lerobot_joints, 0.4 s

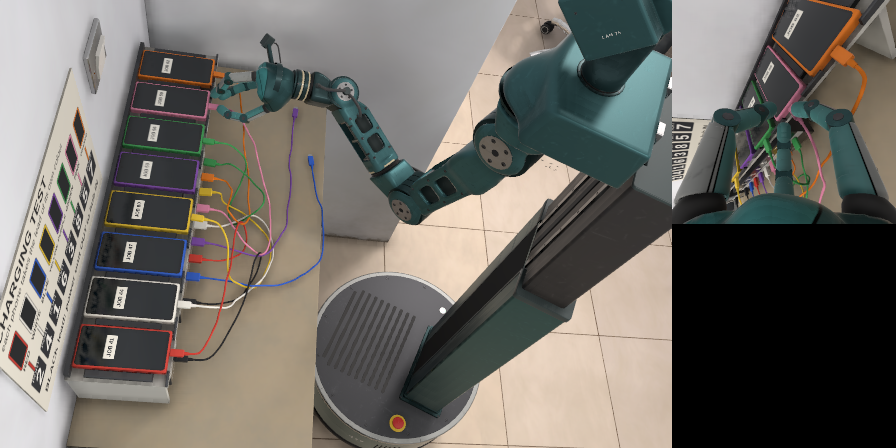R joints 20 11 107 -102 46 -62, 615 -16 161, 79 38 -48, -43 -22 -88, 21, tips 0 -19 153, 16 9 153, -16 9 153. Torso joints 663. Base. Camera 205 733 1228, 7 -49 -87, -89 -41 17
{"j1.pos": 20.3, "j2.pos": 10.5, "j3.pos": 107.5, "j4.pos": -101.6, "j5.pos": 46.5, "j6.pos": -62.4, "grip.pos": 14, "thumb_x.pos": 0.0, "thumb_y.pos": -18.5, "thumb_z.pos": 152.7, "index_x.pos": 16.4, "index_y.pos": 9.5, "index_z.pos": 152.6, "middle_x.pos": -16.4, "middle_y.pos": 9.5, "middle_z.pos": 152.6, "t1.pos": 663.3, "forward.pos": 0.0, "left.pos": 0.0, "turn_left.pos": 0.0}

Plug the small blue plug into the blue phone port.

{"j1.pos": 22.1, "j2.pos": 7.8, "j3.pos": 111.9, "j4.pos": -101.8, "j5.pos": 47.2, "j6.pos": -60.9, "grip.pos": 7, "thumb_x.pos": 0.0, "thumb_y.pos": -12.5, "thumb_z.pos": 152.7, "index_x.pos": 11.4, "index_y.pos": 6.5, "index_z.pos": 152.6, "middle_x.pos": -12.4, "middle_y.pos": 6.5, "middle_z.pos": 152.5, "t1.pos": 663.3, "forward.pos": -0.1, "left.pos": 0.0, "turn_left.pos": 0.0}
